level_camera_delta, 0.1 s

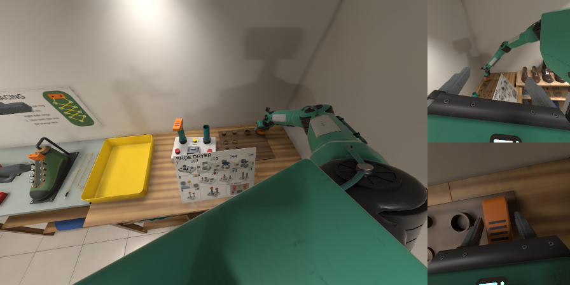R 357 797 752, -5 92 39, 99 0 13, 61. L -352 197 166, 93 11 36, 30 37 -88, 110. Base. Head -27 52. Camera 859, 0 79 61, 100 0 0

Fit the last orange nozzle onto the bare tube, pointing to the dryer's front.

R500502501500500500500 L500500499500500500500 B500500500
